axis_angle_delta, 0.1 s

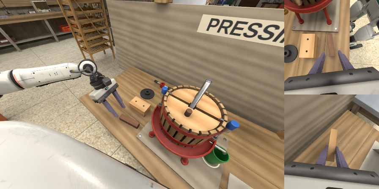R 500 -467 156, 15 -49 -86, -96 -29 0, 29. L 362 259 89, -4 -40 -92, -100 9 0, 54. Base. Camera 143 31 529, 63 27 -73, 39 -92 0

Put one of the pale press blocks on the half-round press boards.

right position: 2.0 4.6 2.0; rotation: 0.07 0.03 1.00 6.5; gripper: 0.0
left position: 0.0 0.0 0.0
base: 0.0 0.0 0.0
